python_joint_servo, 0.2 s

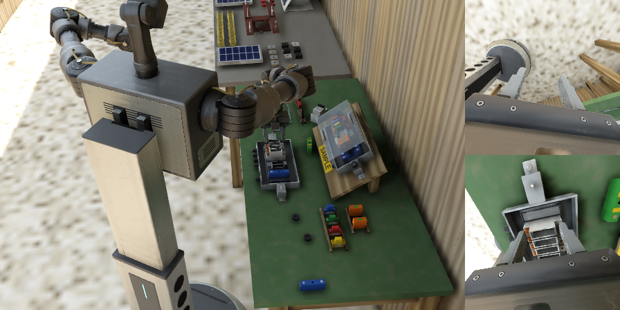R joints 77 11 -111 63 -63 -1 -66, 581 -149 74, 0 0 -100, 50 -86 0, 59. L joints 98 55 -113 128 -74 -7 63, 396 350 226, 0 0 -100, 99 -13 0, 59. Torso joints 923. Base. Camera -870 -778 1329, 66 38 -65, 46 -89 -5
right.servo_j([1.348, 0.184, -1.940, 1.094, -1.108, -0.017, -1.149])
right.gripper.move(0.059)
left.servo_j([1.711, 0.968, -1.980, 2.234, -1.288, -0.117, 1.101])
left.gripper.move(0.059)
torso.move(0.923)
base.move(0.000, 0.000, 0.000)

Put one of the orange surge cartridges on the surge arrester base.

right.servo_j([1.383, 0.330, -1.906, 1.347, -1.141, -0.091, -1.066])
left.servo_j([1.712, 0.964, -1.979, 2.239, -1.290, -0.118, 1.110])
